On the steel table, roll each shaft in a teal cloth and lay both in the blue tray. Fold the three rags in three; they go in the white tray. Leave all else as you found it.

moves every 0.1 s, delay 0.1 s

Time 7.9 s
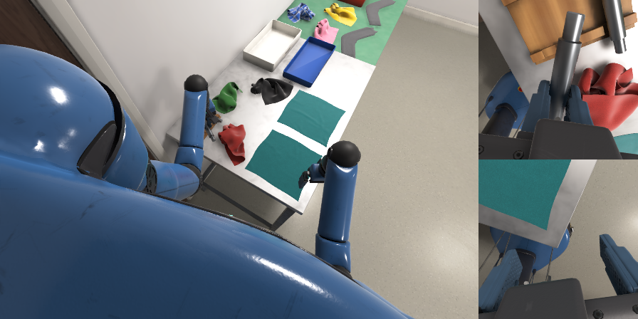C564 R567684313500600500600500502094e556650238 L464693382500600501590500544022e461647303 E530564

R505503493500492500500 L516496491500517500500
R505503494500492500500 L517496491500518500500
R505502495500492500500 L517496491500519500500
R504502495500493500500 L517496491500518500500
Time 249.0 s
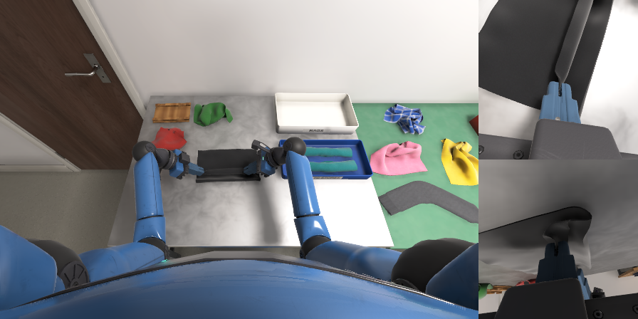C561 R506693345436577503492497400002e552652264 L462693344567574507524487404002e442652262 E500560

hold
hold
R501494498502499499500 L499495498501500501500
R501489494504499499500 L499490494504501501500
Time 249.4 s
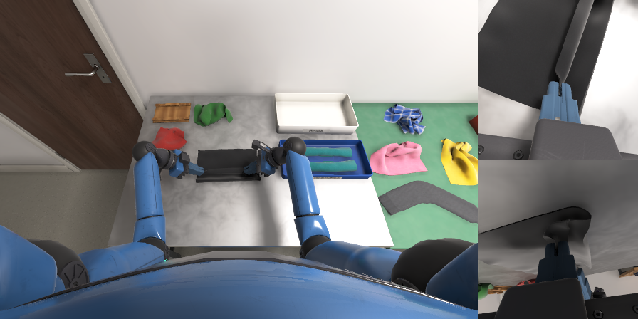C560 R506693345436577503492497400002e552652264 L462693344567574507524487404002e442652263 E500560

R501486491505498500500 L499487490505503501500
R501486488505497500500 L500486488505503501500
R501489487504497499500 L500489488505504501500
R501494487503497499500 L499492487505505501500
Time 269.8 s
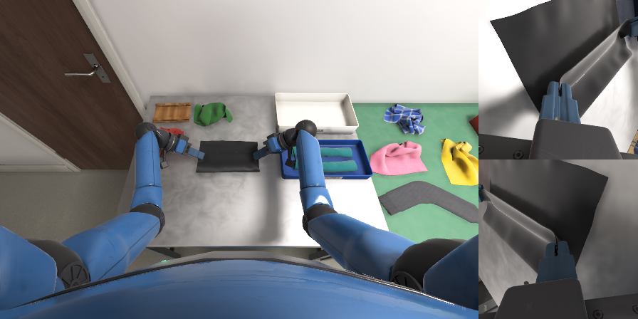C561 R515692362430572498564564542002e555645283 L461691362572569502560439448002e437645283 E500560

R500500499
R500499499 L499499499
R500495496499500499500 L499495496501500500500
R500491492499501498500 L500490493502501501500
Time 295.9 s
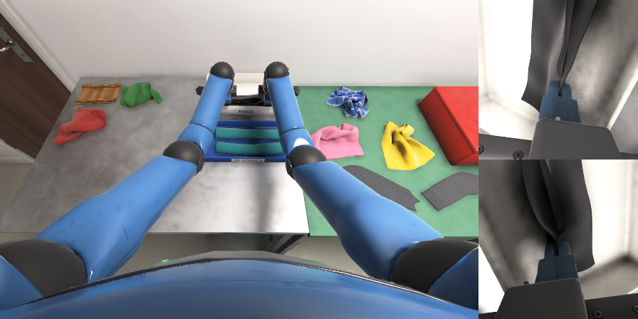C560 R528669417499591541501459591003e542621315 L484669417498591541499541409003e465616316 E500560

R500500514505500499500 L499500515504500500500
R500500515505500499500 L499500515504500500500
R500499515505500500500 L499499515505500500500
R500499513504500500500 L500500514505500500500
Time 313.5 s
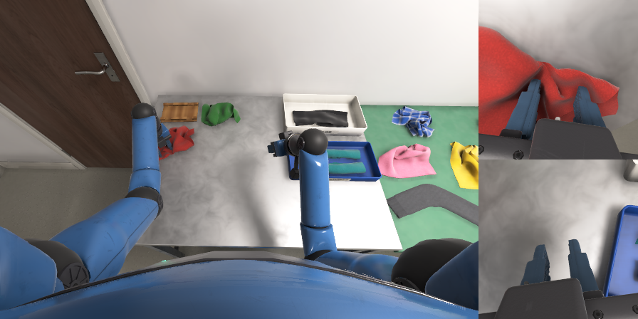C560 R531666356472584547593512535026e553653257 L419697371500600500424500435041e436639293 E500560

hold
L499501499500500501510
hold
L500501500
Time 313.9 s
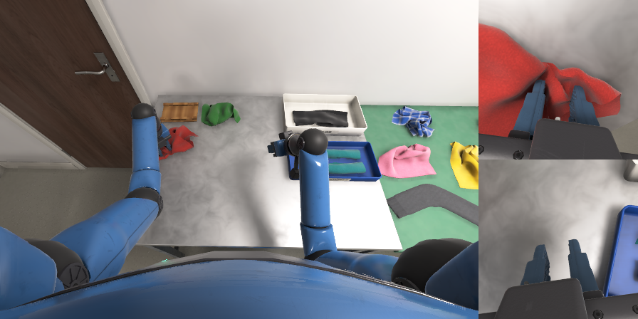C560 R531666356472584547593512535026e553653257 L419697371499600500424500435032e436639293 E500560

L500501500499500500500
hold
hold
L500501500500500500490
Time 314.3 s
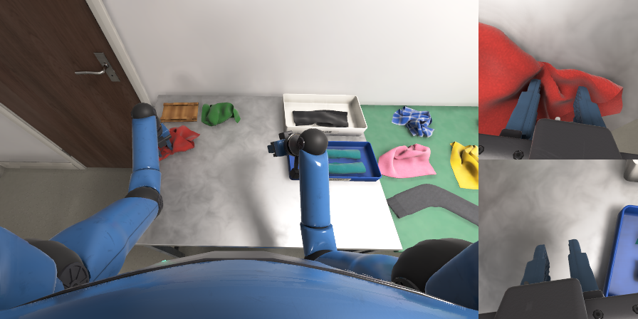C560 R531666356472584547593512535026e553653257 L419697371500600500424500435042e436639293 E500560

hold
hold
hold
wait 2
L500501499500500501490
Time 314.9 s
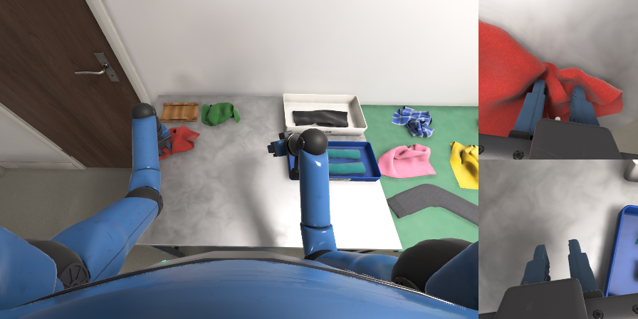C560 R531666356472584547593512535026e553653257 L419697371500600500424500435032e436639293 E500560

hold
hold
hold
L499501500500500500490
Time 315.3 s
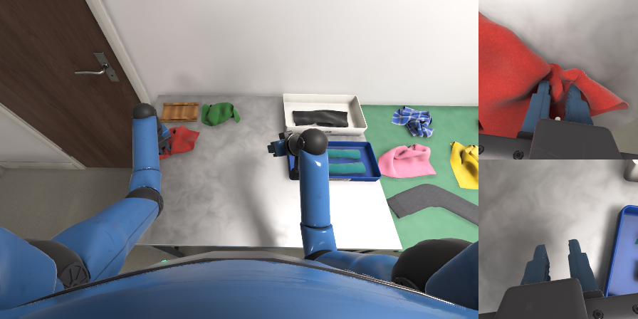C560 R531666356472584547593512535026e553653257 L419697371499600500424499435022e436639293 E500560

hold
hold
hold
L500501500500500500494
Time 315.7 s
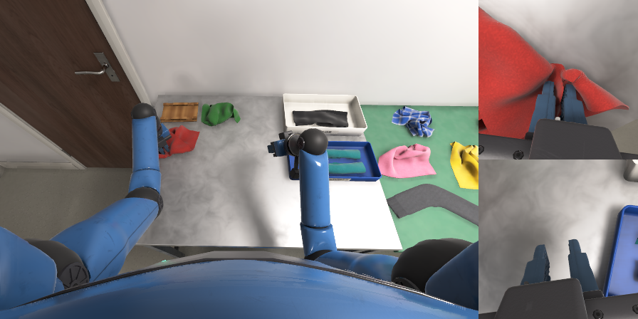C560 R530666356472584547593512535026e553653257 L419697371500600500424500435012e436639293 E500560

hold
hold
hold
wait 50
R500501496501504504500 L505490494500496500500
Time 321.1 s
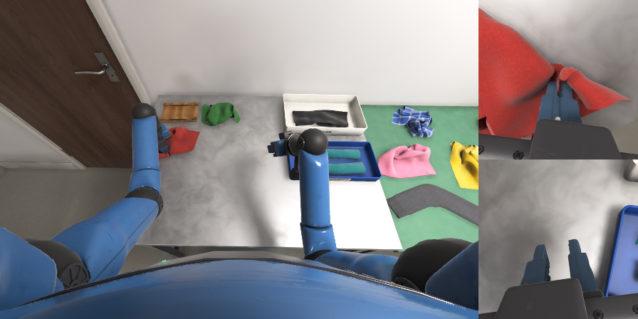C560 R531666356472584547593512535026e553653257 L419697371500600500424500435004e436639293 E500560

R500503492502508507500 L509480489500491500500
R500503489502509508500 L512482488500488500500
R500502489501508508500 L514490489500487499500
R499502489500508508500 L515495490499486498500
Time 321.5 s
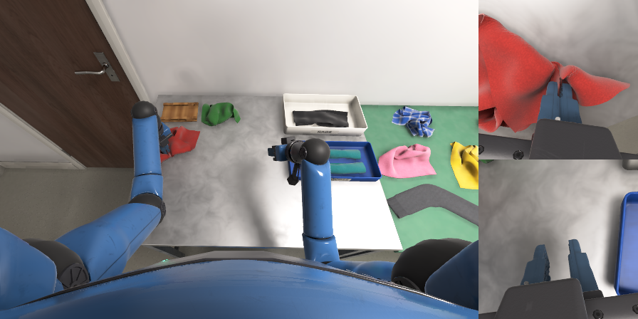C560 R531668353469580552595521525026e553654250 L423691367500600500434500425004e438642289 E500560

R499503489500508508500 L516496491499485497500
R499503490500507508500 L517497493499485496500
R499502489500507508500 L518497492499484496500
R500502488500507508500 L519497492499484496500
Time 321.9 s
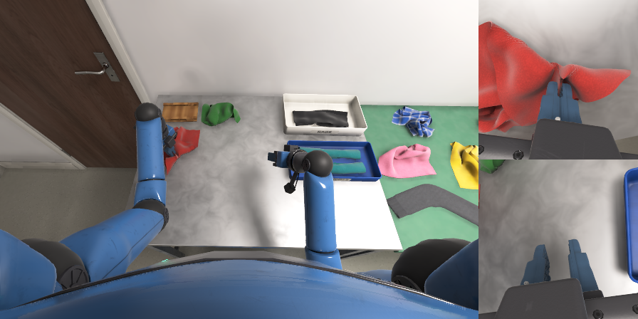C560 R530669348466576555594531515026e554654242 L430689363504600500451502413004e440644286 E500560

R500503488499507508500 L520498493499484495500
R499502489499507509500 L520499493499484495500
R499502490499507509500 L519499494498484496500
R499503490499507508500 L519499495498485496500
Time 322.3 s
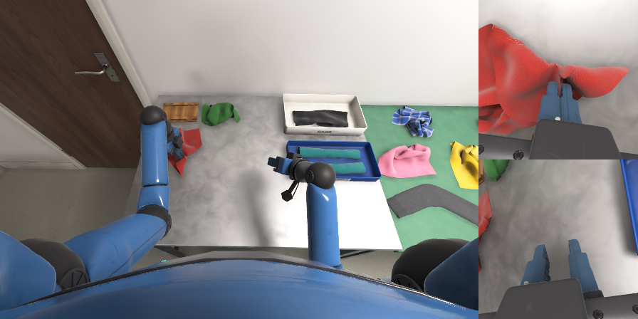C560 R530670344463572558590543504026e554653234 L438688360511599500474503403004e441645282 E500560

R499503489499507508500 L520500495498485495500
R499502489499506508500 L520500495497485495500
R499501489499506508500 L521499495497485495500
R499501490499506508500 L521499496497485496500
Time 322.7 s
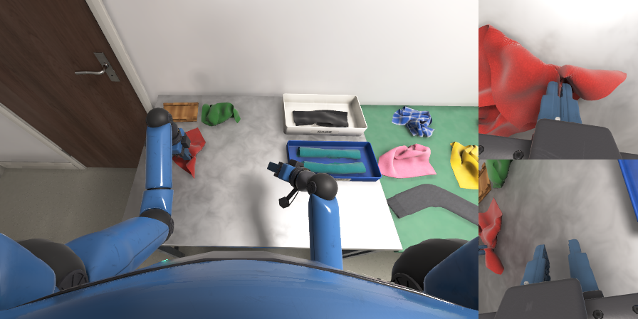C560 R530671339460568561584554494026e554651226 L447688358517599500498500400004e443646280 E500560

R498502490499506508500 L521500496497486495500
R498502490499506508500 L522500496497486495500
R498502490499506509500 L522499496496485495500
R499502490499505509500 L522499497496486495500
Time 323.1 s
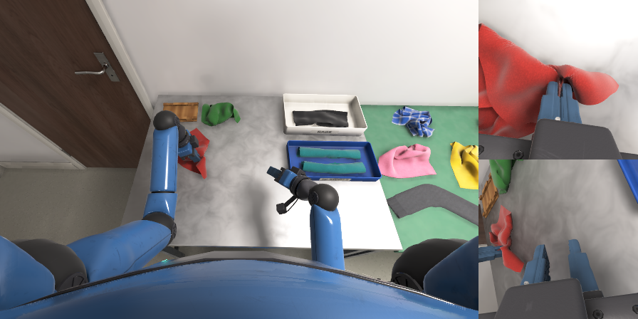C560 R529672334458564564575564486026e554650218 L457688356524597500521495402004e445647278 E500560

R499502490498505508500 L523499497496486495500
R499502491497505508500 L523499497496486494500
R498502491497505509500 L523500497495486494500
R498502491497506510500 L525500496494485494500
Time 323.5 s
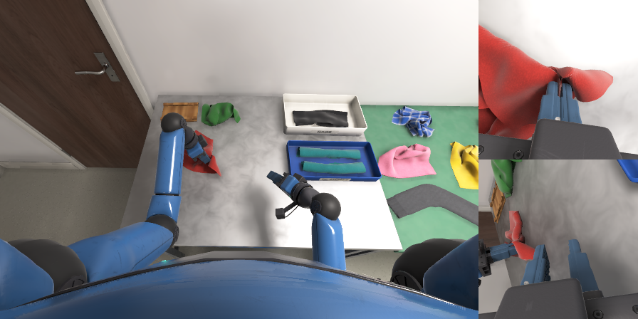C560 R528673329454560566563574476026e553647212 L468688355533594500543485411004e447648277 E500560

R498502491497506510500 L527500496494485493500
R499503490496505510500 L529500497494485492500
R499503491496505511500 L530500497493485492500
R498503491496505511500 L529500497493486493500
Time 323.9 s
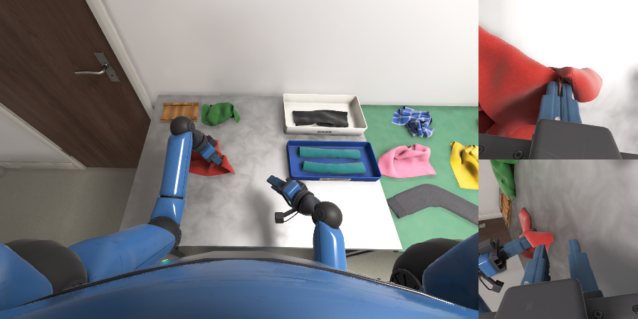C560 R528674325451556566548581467026e551645207 L481688353543590500560472426004e448648275 E500560

R498503492496504509500 L526499498494487493500
R499502494497503508500 L522499498494489494500
R499502495498503507500 L517500498495492495500
R499501497 L509500499498495497500
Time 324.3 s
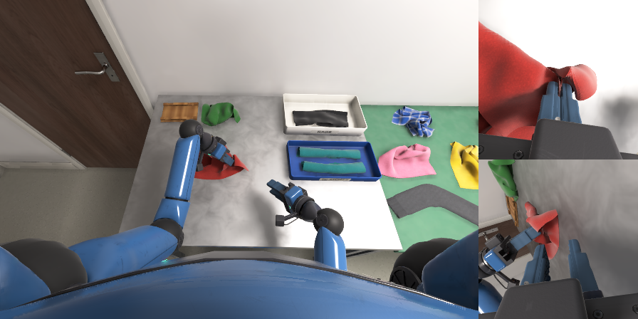C560 R527675322447553567535585460026e549644204 L492688352551586500570459441004e450649274 E500560

hold
R500499500499500500500
hold
R500500500
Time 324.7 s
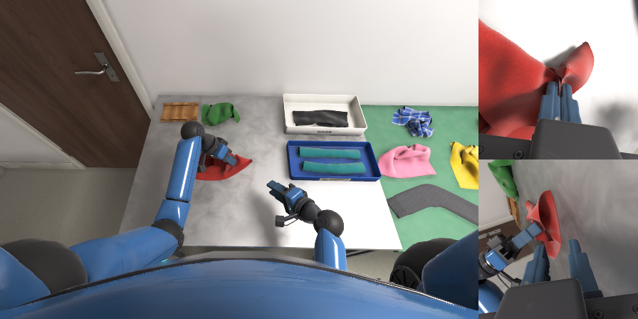C560 R527675322447553566532585458026e549643203 L493688352552585501571457444004e450649274 E500560

hold
hold
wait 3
R499500504497499503500 L498499500
R498501509493498507500 L496497500499499500500
